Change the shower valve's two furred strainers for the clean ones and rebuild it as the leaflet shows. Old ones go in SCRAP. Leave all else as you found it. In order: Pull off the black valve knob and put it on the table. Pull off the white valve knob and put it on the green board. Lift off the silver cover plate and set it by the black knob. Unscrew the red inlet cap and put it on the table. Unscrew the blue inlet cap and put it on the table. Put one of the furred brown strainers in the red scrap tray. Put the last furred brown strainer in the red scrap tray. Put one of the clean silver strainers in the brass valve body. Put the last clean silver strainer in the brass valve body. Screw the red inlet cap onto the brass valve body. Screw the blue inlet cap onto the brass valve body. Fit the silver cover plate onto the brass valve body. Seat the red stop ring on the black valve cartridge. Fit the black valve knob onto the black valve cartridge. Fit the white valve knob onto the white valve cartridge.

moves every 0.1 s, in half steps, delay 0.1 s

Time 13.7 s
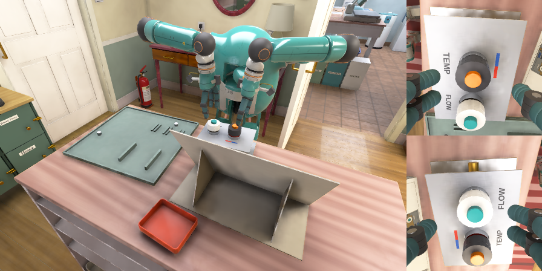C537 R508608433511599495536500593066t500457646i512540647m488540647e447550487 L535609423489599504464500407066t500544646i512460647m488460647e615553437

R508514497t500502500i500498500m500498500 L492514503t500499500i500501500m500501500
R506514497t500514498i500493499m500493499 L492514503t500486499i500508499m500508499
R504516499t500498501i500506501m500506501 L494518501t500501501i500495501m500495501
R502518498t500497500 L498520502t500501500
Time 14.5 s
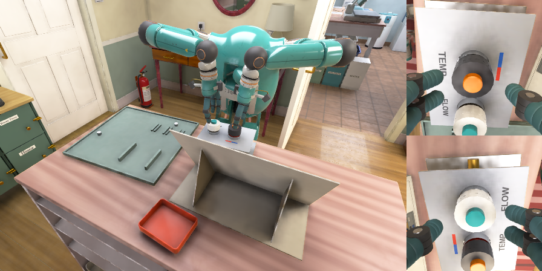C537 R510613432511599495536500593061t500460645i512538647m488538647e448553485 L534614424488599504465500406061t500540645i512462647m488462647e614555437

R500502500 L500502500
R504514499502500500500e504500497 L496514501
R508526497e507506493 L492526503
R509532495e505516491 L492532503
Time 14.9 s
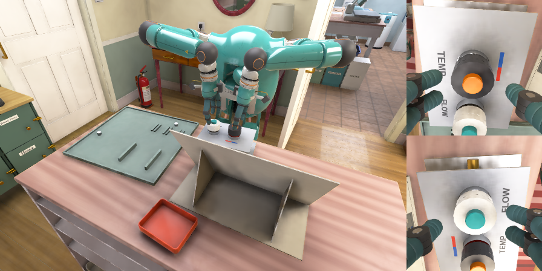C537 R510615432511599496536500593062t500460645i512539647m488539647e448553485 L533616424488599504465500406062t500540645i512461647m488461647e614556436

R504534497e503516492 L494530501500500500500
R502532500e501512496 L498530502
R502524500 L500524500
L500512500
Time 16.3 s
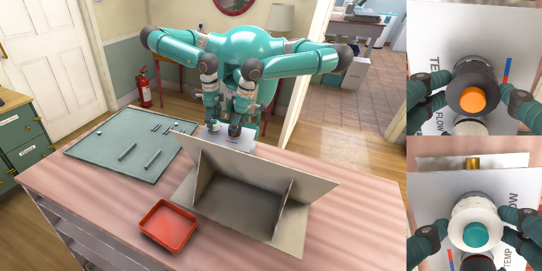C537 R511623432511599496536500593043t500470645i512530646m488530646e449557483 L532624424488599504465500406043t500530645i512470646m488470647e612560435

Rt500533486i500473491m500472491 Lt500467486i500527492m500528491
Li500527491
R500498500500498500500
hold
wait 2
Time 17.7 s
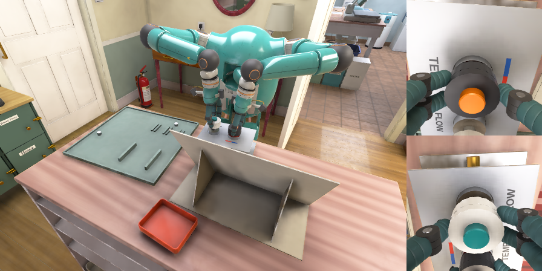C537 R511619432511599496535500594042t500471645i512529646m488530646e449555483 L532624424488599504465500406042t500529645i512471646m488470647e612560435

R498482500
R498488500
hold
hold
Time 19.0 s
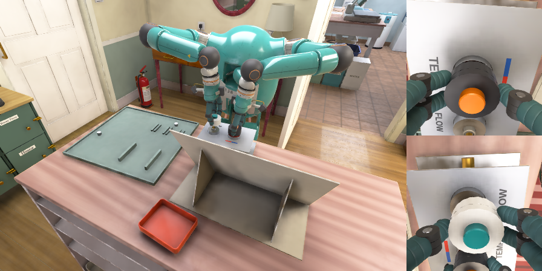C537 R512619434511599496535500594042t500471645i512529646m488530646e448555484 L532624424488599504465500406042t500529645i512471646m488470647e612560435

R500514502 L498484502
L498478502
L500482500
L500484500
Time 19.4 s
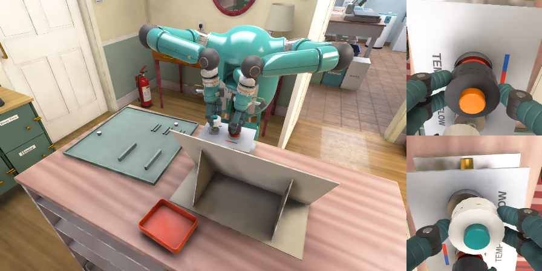C537 R512620434511599496535500594042t500471644i512529646m488530646e448555484 L532621425488599504465500406042t500529645i512471646m488470647e612558436

L500484498
L500484498
L500488500
hold
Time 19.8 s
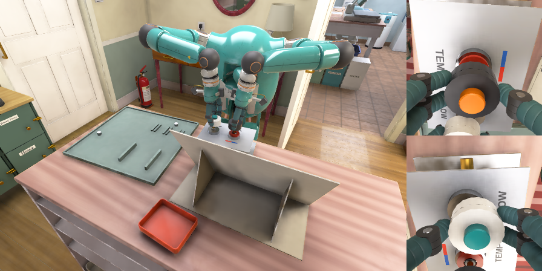C537 R512620434511599496535500594042t500471644i512529646m488530646e448555484 L532618425488599504465500406042t500529645i512471646m488470647e612557436

hold
L500500498
hold
hold
L500500498
L501502496
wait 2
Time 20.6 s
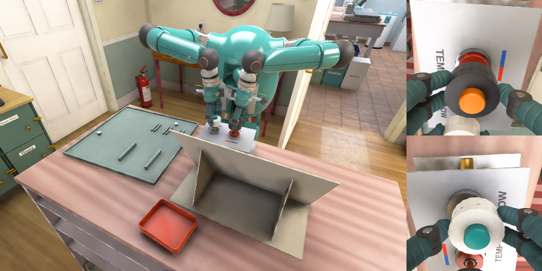C537 R512620434511599496535500594042t500471644i512529646m488530646e448555484 L532618424488599504465500406042t500529645i512471646m488470647e612557436

Lm500529490
hold
R498500500 L506492499
R496484499e499488504 L517480494
R474470499e488480517 L541470483
R440466498 L572466473
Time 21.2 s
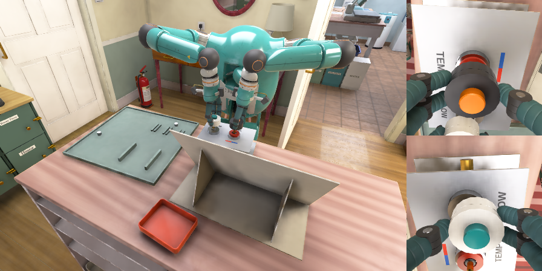C537 R511618434511599496535500594042t500471645i512529646m488530646e447553485 L535615423488599504465500406042t500529645i512471646m488470647e616556437

R412476496 L593470468
R396490496 L604482463
R392504494e451508548 L604494459
R392522494e458512543 L608512460
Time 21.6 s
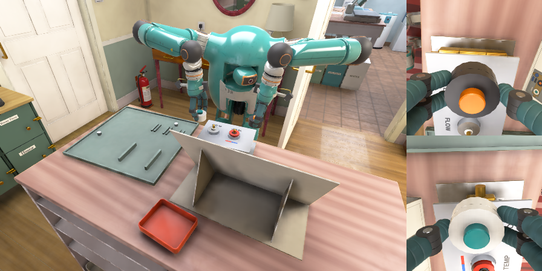C537 R494613434511599496535500594042t500471645i512529646m488530646e439554493 L552610416488599504465500406042t500529645i512471646m488470647e629554440

R396536496e463520537 L606528462
R398548497e465526536 L606540462
R404556495500500500500e472528529 L602548461
R410566496e477532521 L596558464500500498500
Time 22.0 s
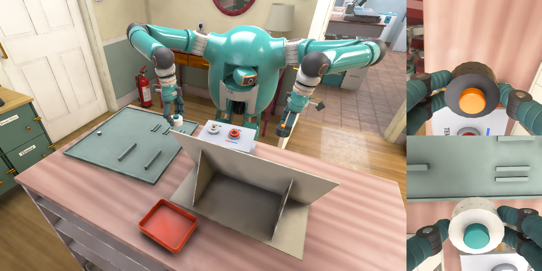C537 R471620433511599496535500594042t500471645i512529646m488530646e430558502 L575615408488599504465500406042t500529645i512471646m488470647e646558445

R416570497e482532518 L589564465
R424572498e487532510 L587576467
R442560496 L581578470
R462552499 L576582474
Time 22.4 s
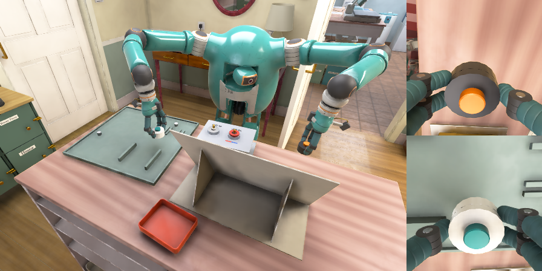C537 R452635432512599496535499594042t500471645i512529646m488530646e426565506 L595629400488599505465500406042t500529645i512471646m488470647e655563450

R480540499 L562570476
R492534501 L543556483
R498524500t500517495i500486497m500485496 L521542491e498508498
R500510500t500499500i500499500m500499500 L508536497e498508498
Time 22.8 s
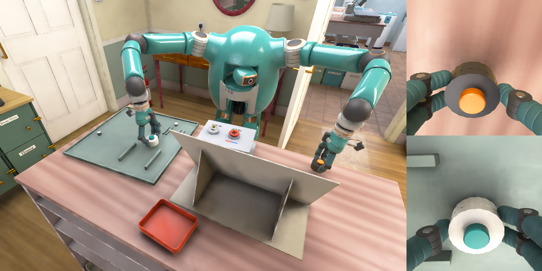C537 R446645432512599496535500594042t500471645i512529646m488530646e425569506 L609644395488599505465501406042t500529645i512471646m488470647e658569451

Rt500499500i500501500m500501500 L502524500t500483495i500514497m500515496e498508498
Rt500498500i500503500m500503500 L500514502t500499500i500501500m500501500
Rt500498500i500504500m500504500 Lt500501500i500499500m500499500
Rt500493500i500508500m500508500 Lt500502500i500497500m500497500
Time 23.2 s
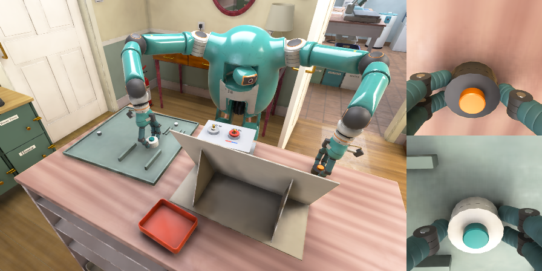C537 R446646432511599496535500594047t500468645i512531647m488532647e425570505 L610649394488599505465500406043t500530645i512470647m488469647e658570451

Rt500492500m500506500 Lt500503500i500497500m500496500
Rt500494500 Lt500508500i500492500m500492500
Lt500508500m500494500
Rt500499501
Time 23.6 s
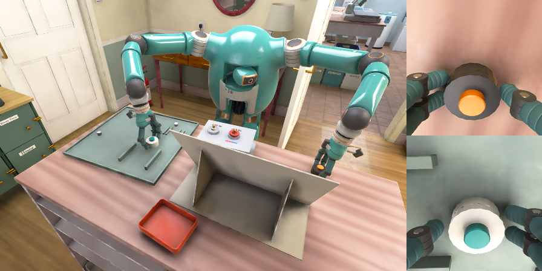C537 R446646432511599496535500594061t500461645i512538647m488539647e425570505 L610650394489599505465500406052t500534645i512466647m488465647e658571451

Lm500499500
hold
hold
hold
R500482500 L500480500
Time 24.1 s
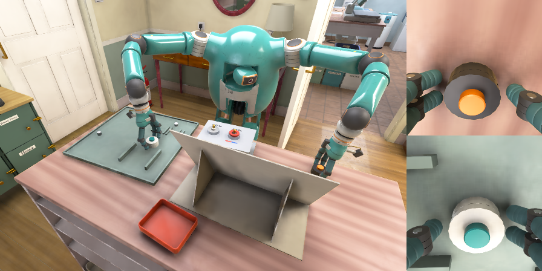C537 R446646432511599496535500594062t500460646i512539646m488539647e425570505 L610650394489599505465500406062t500540645i512461647m488461647e658570451

R506464501t500496500i500504500m500504500 L494462501t500504501i500496500m500496500
R532456504499498496500 L472454510499502504500
R561462510495494491500 L451454520501504506500
R587466514493492489500e499482506 L428452527503506508500t500501500
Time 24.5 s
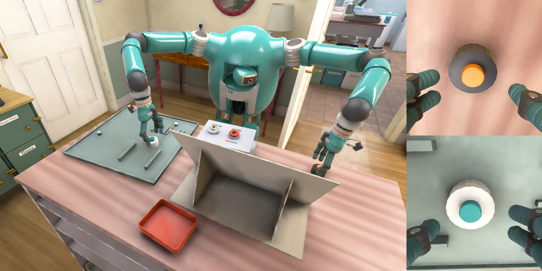C537 R451639433513599495534500594068t500457646i512542647m488542647e425567506 L606642396487599505464500407068t500543646i512458647m488458647e658568451

R603466516494492487500e502482500 L411454533503508510500
R609466516494492485500e504486497 L402460536502508512500
R607466516492492485500e507490491 L400466537502508512500
R601466515492492487500e507490491 L396468539502508514500
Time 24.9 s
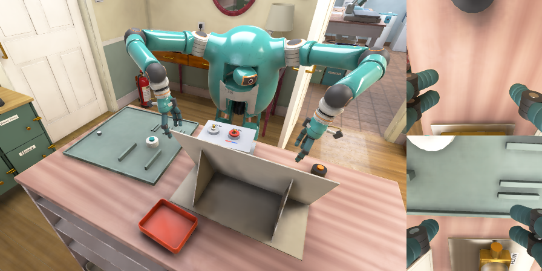C537 R474631436523597491528502596069t500456646i512542646m488543647e425564507 L586632403479598507459498409069t500544646i512457646m488457647e654566449

R587476516496492487500e510496485 L398478539504508513500
R565478509495494489500e510494487 L405480534502506512500
R544486506497496494500 L417488529503506510500
R520496505 L440496524503504508500
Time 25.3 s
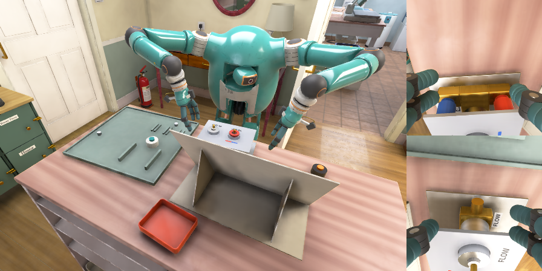C537 R491626438531594488524504597069t500456646i512542646m488543647e427562504 L565627412471595510454496411069t500544646i512457646m488457647e647565444

R506498501 L460496515501504506500
L479498507
hold
hold
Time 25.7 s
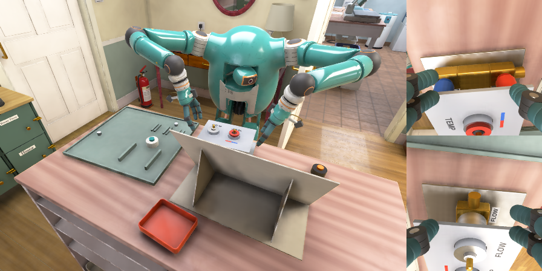C537 R493625439532594488523505597069t500456646i512542646m488543647e428562504 L557627415468594512452495412069t500544646i512457646m488457647e642566442

hold
hold
R502514498 L498514502
R506528497 L494528503
R511536495 L489538505e493510495
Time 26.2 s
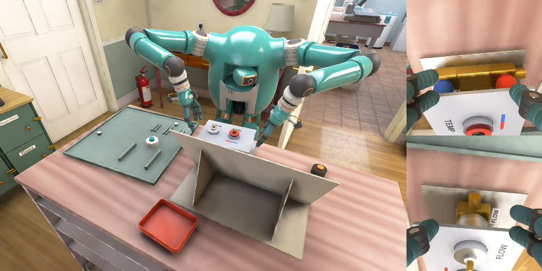C537 R493627439532594488523505597069t500456646i512542646m488543647e428562503 L557629415468594512452495412069t500544646i512457646m488457647e642566442

R513534496 L487536504500498500500e491508495
R513526496 L487526506
R513514496 L487514506
R515504494 L487506506
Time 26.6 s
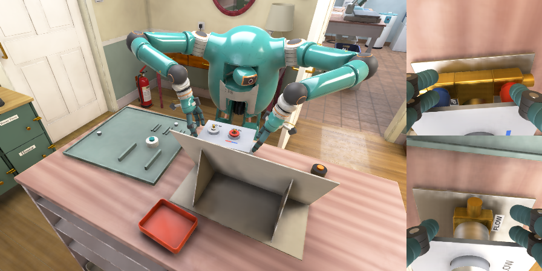C537 R496634437532594488523504597069t500456646i512542646m488543647e429566500 L554635416468594512453495412069t500544646i512457646m488457647e640569440

R515500494 L487502504
R511492495500500498500 L492492503
R508484497 L492484503t500501500
R506476499 L492476503
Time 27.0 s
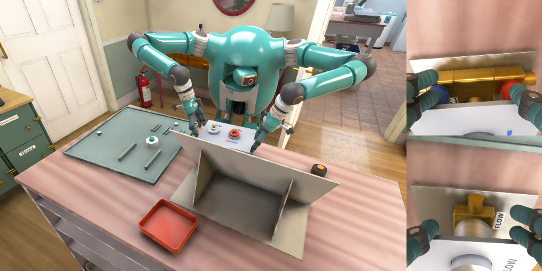C537 R497634437532594489524504597069t500456646i512542646m488543647e430566499 L553635417469594512454496411069t500543646i512457646m488457647e639569440

R508468499 L494468503
R508466499 L494464503t500502500
R508466499 L492462503
R506468499 L494466503t500502500
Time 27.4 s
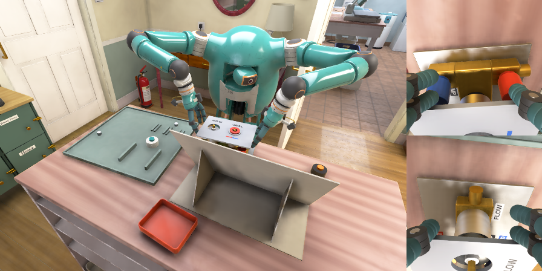C537 R497628437532594488524504597069t500457646i512542646m488543647e430564499 L552629417469594512454496411069t500543646i512457646m488457647e639567440

R506472497e504480501 L494472503
R506482497t500498499e504486499 L494482503t500502500
R506490499
L492496503t500503500
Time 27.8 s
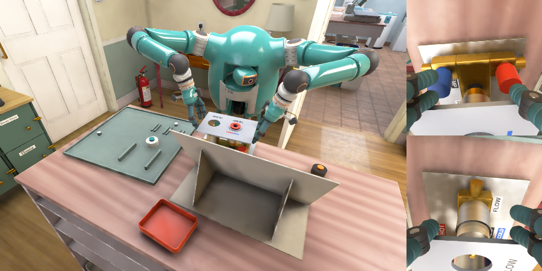C537 R497623437532594488524504597069t500456645i512542646m488543647e430561500 L553625417469594512454496411069t500544646i512457646m488457647e639565441

Rt500498500
hold
hold
R506478499 L494478503
R506460499t500499501 L496460503
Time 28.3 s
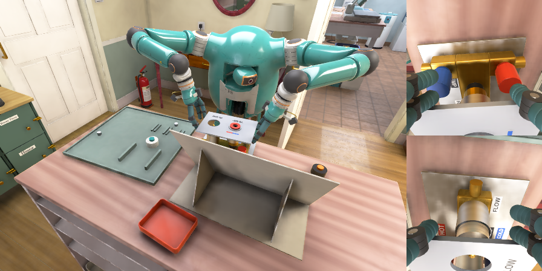C537 R497623437532594488524504597070t500456645i512542646m488543647e430561500 L552625416469594512454496411070t500544645i512457646m488457647e639565441

R508446497 L496444503
R511442495 L500442502
R521446491 L509446495502502502500
R537456483 L522454485
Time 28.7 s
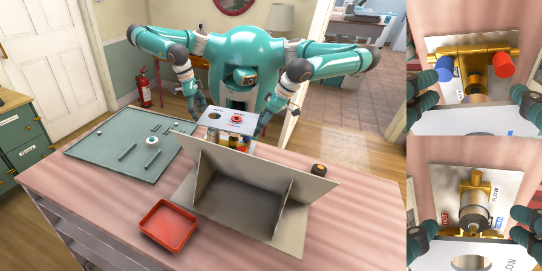C537 R498613436532594488524504597070t500456646i512542646m488543647e431558500 L553615416469594512454496411070t500544645i512457646m488457647e639561442

R559468467e542484455 L546468472
R580478456e560484439 L568478459
R591490452500500500500e569492435 L579490454500504500500
R595502450e575500435 L583502452
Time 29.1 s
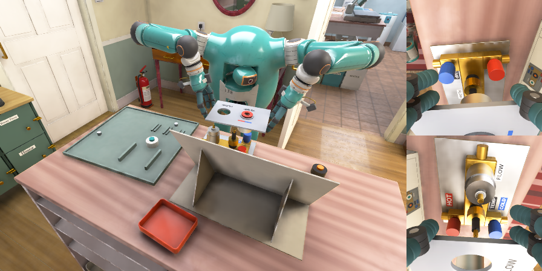C537 R508607430532594489524504597070t500456646i512542646m488543647e439554492 L563608410468594512454496411070t500544645i512457646m488457647e644559444

R591514450t500498500e577508440 L579514454
R591522452e578514446 L579522454t500501500
R591530452e581520448 L579532454m500499500
R589534453e583522454 L576534456
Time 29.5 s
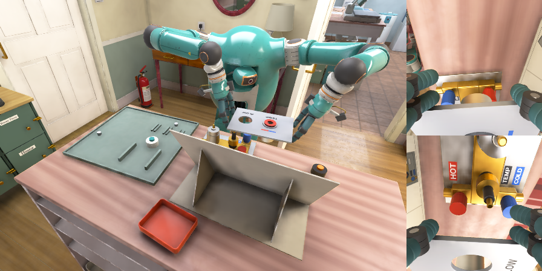C537 R527610420532594489524503597070t500456646i512542646m488543647e455556479 L582611399469594513453496412070t500545645i512457646m488458647e650561447

R587544455498500498500e584530459 L574544457500504500500
R583546454e585532465 L570546457
R578554458e587538469 L566554460
R576560462e588544475 L564560462
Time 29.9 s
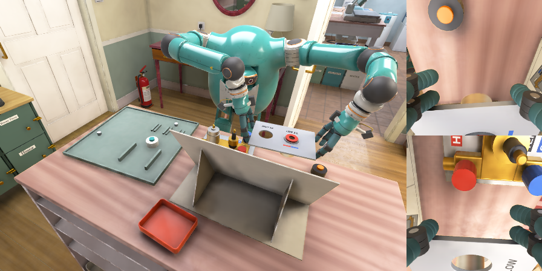C537 R544619409532594489525503597070t500456646i512542646m488543647e473562470 L599620389469594513453496412070t500545645i512457646m488458647e652566448

R571558463e589544482 L559558463m500498500
R565556466 L553556469
R550546476 L537546477
R532532484 L520534485
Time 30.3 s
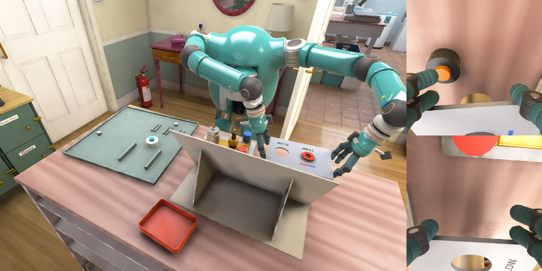C537 R558632401532594489525503597070t500456646i512542646m488543647e492572465 L613633381469594513453496412070t500545645i512457646m488457647e650572445

R517524490 L507524495500504500500
R510520497 L498520500t500501500
R508518499t500499500m500500501 L496518499t500501500
R506516501 L494518501t500499500
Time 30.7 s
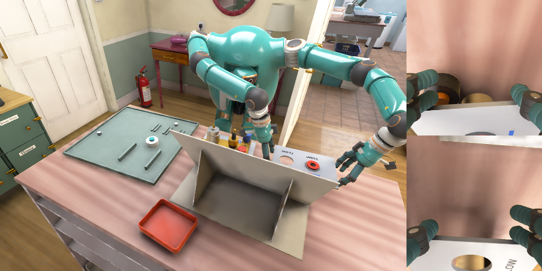C537 R562638399532594488525504597070t500456646i512542646m488543647e498576465 L617640378469594513452497412071t500545645i512457646m488456647e648576444

R500510502 L498510500
R494502503 L504502499m500500499
R487500506 L513502496m500501500
R483500508m500500499 L517500492
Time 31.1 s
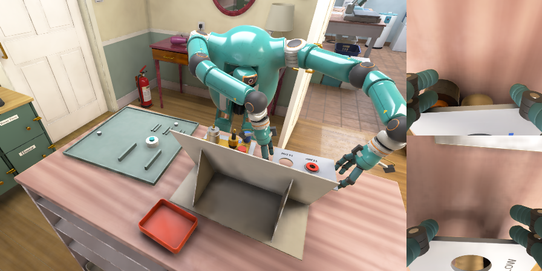C537 R561640400532594488525504597070t500456646i512542646m488543647e497578465 L617642378469594514451496413070t500544645i512457646m488456647e648577444

R487500504t500501500 L511500495
hold
hold
hold
R500480500 L500480500
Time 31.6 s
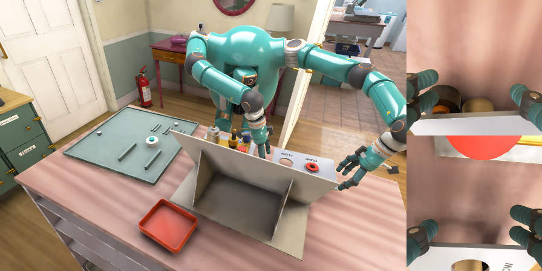C537 R559640400532594488525504597070t500456646i512542646m488543647e493577465 L619642377469594514451496413070t500544645i512457646m488457647e647578443

R498458500e498470500 L498460500
R494440503 L490450503498506500500
R485432508502502502500t500496500i500505500m500504500 L474452511498516498500t500496500i500504500m500504500
R469420518t500492500i500509500m500508500 L443460521497534494500t500488500i500512500m500512500
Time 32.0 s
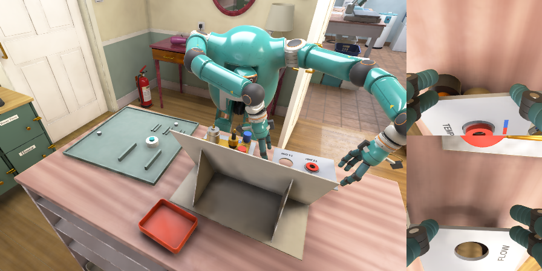C537 R559633401532594488525504597070t500456646i512542646m488543647e492572465 L618635377469594514450496414070t500544645i512457646m488457647e647575443

R454410526502502502500i500508500e446438513 L413470531493552491500t500488500i500512500m500512500
R445404531503504504500 L396476537491562491500t500488500i500512500m500512500
R443406535503504504500 L392476540491564491500t500496500i500503500m500503500e464476485
R436426540503502504500 L392482542491564493500t500485497i500511498m500511498e458480482
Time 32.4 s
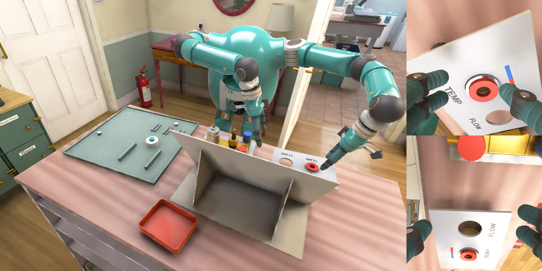C537 R548611407529595489527503596085t500448646i512551647m488550647e479557469 L599627385482597518419496441044t500531646i512470647m488469647e641568441

R426444545505504507500 L390484540489566494500t500497500i500502500m500502500e452484482
R415470549505504507500 L390488540488566496500t500486497i500511498m500511498
R410496555505504507500e416484539 L392492542488566496500t500504501i500499501m500499501
R412522555505506507500e420494540 L392494542488566496500
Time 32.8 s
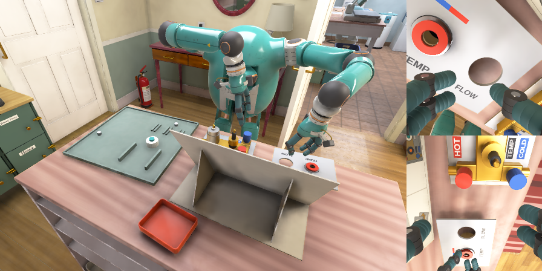C537 R534601416525596490530502596085t500448646i512551647m488551647e466551475 L578624393494599516402497482031t500523644i512475646m488474646e633566438

R421542550505504507500e431504537 L392494542486564498500
R430568541505504507500 L392498542488564502500
R439586534503504506500 L396502541487564504500
R445596533503502504500 L408504536489556505500
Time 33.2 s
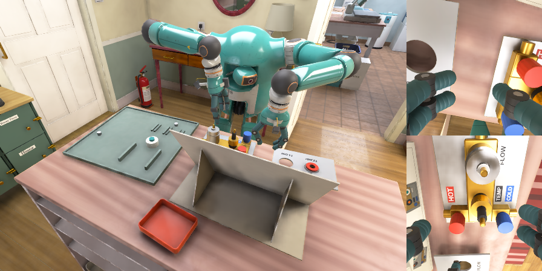C537 R516610427520598492533501594086t500448646i512551647m488551647e450552483 L555623403501600507405499532036t500527645i512474647m488474647e619565435

R451598532504502503500e459540521 L423506530492546503500
R460590525502502502500e472532514 L453512518494528501500
R473578519501502504500 L481518508498512502500
R491570509 L496514501
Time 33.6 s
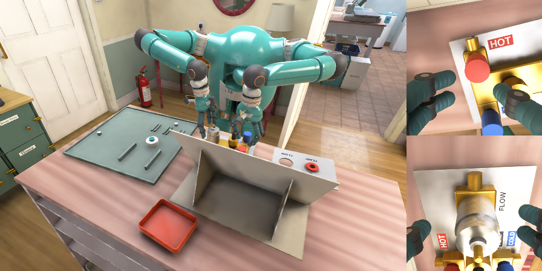C537 R505631434518598494535500594086t500448646i512551647m488551647e441560488 L538625409501600500422501562036t500527645i512474647m488474647e609566434

R504562501
R506552497 L502500500500500500500
R504540499
R502532500
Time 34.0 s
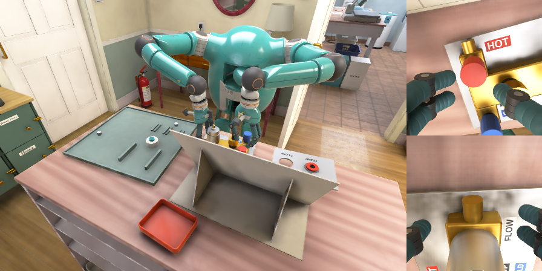C537 R504646435516598494535500594086t500448646i512551647m488551647e441569486 L538627409500600500423500564036t500527645i512474647m488474647e609567434

R502526500
R502522500 L500502498
hold
Ri500499502
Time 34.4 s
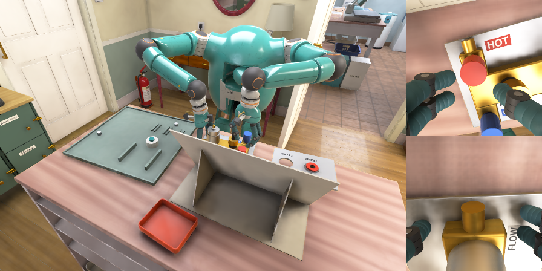C537 R504648434516599495535499594086t500448645i512552645m488551647e442570485 L538627409500600500423500564036t500527645i512474647m488474647e608567434

hold
Rt500499500i500499503
hold
hold
